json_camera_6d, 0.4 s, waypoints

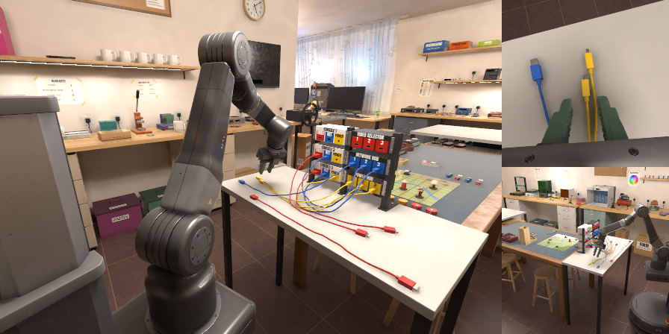R 63 14 1036, -21 69 69, 90 -14 42, 31. Base. Camera 399, 0 -95 -30
{"arm": {"position": [0.063, 0.014, 1.036], "rotation": [-0.387, -0.710, 0.588, 0.897, -0.141, 0.419], "gripper": 0.031}, "base": [0.000, 0.000, 0.000]}

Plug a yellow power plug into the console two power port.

{"arm": {"position": [0.048, 0.054, 1.077], "rotation": [-0.393, -0.709, 0.586, 0.893, -0.143, 0.427], "gripper": 0.023}, "base": [0.000, 0.000, 0.000]}
